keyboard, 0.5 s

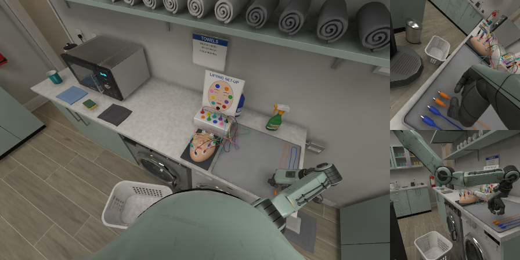R 448 858 272, 17 98 -5, -88 17 44, 4, tips 22 40 129, 24 74 130, 8 52 89, -13 49 80. Base. Camera 912, 0 80 61, 100 0 0

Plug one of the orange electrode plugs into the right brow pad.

> a6 f35 s7 q4 z2 thumb 0 -1 0 index 0 1 0
